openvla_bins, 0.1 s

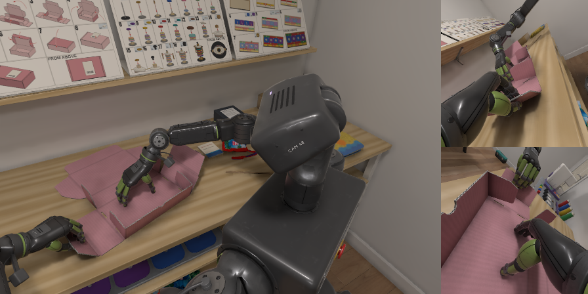R -286 173 969, -4 82 56, -80 31 -51, 90, tips 15 -6 124, 21 99 125, 4 99 125, -13 100 122, -28 100 105. L -403 268 782, 23 54 81, -54 76 -35, 3, tips 15 -35 125, 21 -54 125, 4 -53 126, -13 -53 122, -28 -53 110. Base. Camera 1466, 2 -82 -57

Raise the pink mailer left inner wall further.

128 128 128 128 128 128 200 128 128 128 128 128 128 128 128 128 128 128 128 128 128 128 128 128 128 128 128 128 0 129 118 124 128 132 126 128 131 126 128 129 128 128 129 128 128 128 128
